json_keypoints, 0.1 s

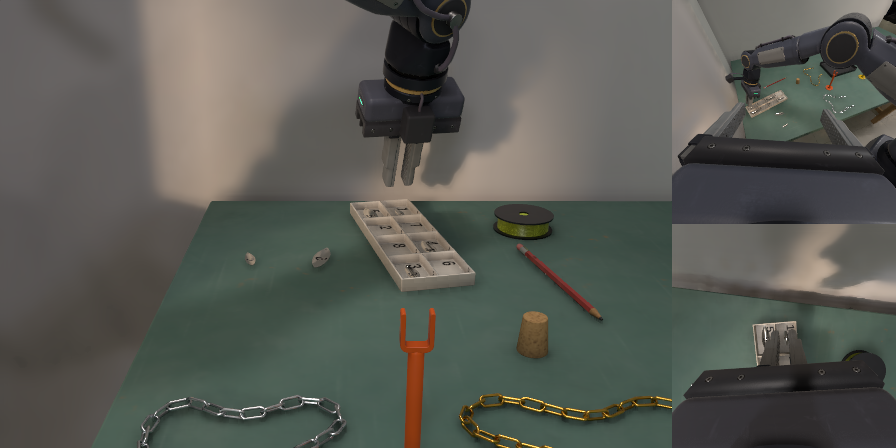R 706 -101 876, 16 34 -93, 90 -43 0, 12. L 399 33 1198, 47 -74 -48, -87 -49 -11, 110. Camera 121 -756 1143, 56 75 -36, 80 -60 0
{"right": {"points": [687.1, -141.0, 986.9, 691.8, -93.8, 875.5, 721.0, -107.5, 875.6]}, "left": {"points": [341.8, 121.3, 1255.5, 342.3, 1.1, 1190.7, 455.0, 64.4, 1204.8]}}

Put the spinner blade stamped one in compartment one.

{"right": {"points": [667.1, -153.6, 1023.2, 653.8, -97.9, 911.7, 719.2, -128.7, 912.0]}, "left": {"points": [341.6, 121.3, 1255.5, 342.2, 1.2, 1190.7, 454.9, 64.5, 1204.9]}}
